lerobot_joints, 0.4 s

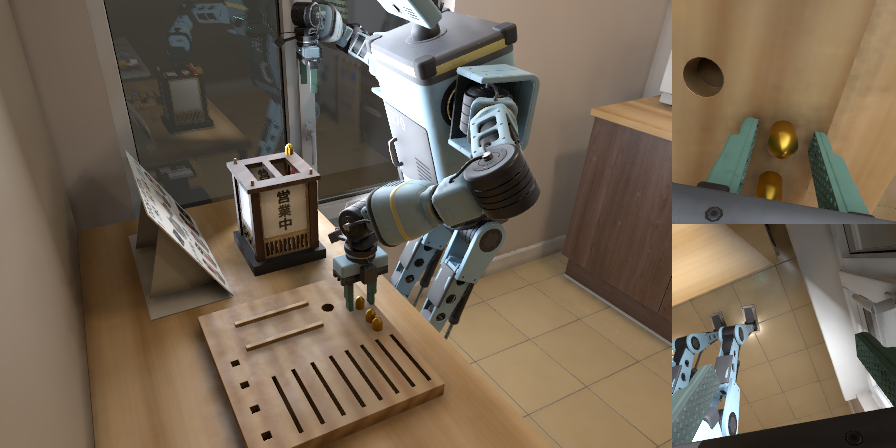R joints 107 93 -60 135 -67 111 -133, 259 -399 346, 0 0 -100, 0 -100 0, 110. L joints 108 67 -124 121 72 -63 -23, 352 337 45, 0 1 -100, -99 -14 0, 42. Torso joints 478. Base. Camera 673 1187 757, -26 -83 -49, -95 31 -1
{"right_j1.pos": 106.5, "right_j2.pos": 92.9, "right_j3.pos": -59.8, "right_j4.pos": 135.2, "right_j5.pos": -67.4, "right_j6.pos": 110.8, "right_j7.pos": -133.5, "right_grip.pos": 100, "left_j1.pos": 107.7, "left_j2.pos": 66.9, "left_j3.pos": -124.0, "left_j4.pos": 121.2, "left_j5.pos": 71.6, "left_j6.pos": -62.7, "left_j7.pos": -22.9, "left_grip.pos": 38, "t1.pos": 478.4, "forward.pos": 0.0, "left.pos": 0.0, "turn_left.pos": 0.0}

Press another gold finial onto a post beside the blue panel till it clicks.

{"right_j1.pos": 106.6, "right_j2.pos": 92.9, "right_j3.pos": -59.8, "right_j4.pos": 135.2, "right_j5.pos": -67.4, "right_j6.pos": 110.8, "right_j7.pos": -133.4, "right_grip.pos": 100, "left_j1.pos": 107.8, "left_j2.pos": 66.9, "left_j3.pos": -123.9, "left_j4.pos": 121.3, "left_j5.pos": 71.6, "left_j6.pos": -62.7, "left_j7.pos": -23.0, "left_grip.pos": 5, "t1.pos": 478.4, "forward.pos": 0.0, "left.pos": -0.1, "turn_left.pos": 0.0}
